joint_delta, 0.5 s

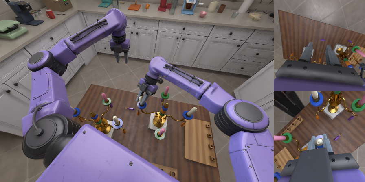R joints 91 -10 80 60 -18 -106 -63, 386 158 299, -53 13 -84, 29 96 -4, 23. L joints 94 63 100 92 -40 -131 -85, 525 358 407, 0 0 -100, 32 -95 0, 42. Torso joints 822. Base. Head 29 54. Camera 114 34 808, 51 28 -81, 48 -88 0

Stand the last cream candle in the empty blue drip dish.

R502502499504499501501511 L499501500501499501500500 B500500500 E500500
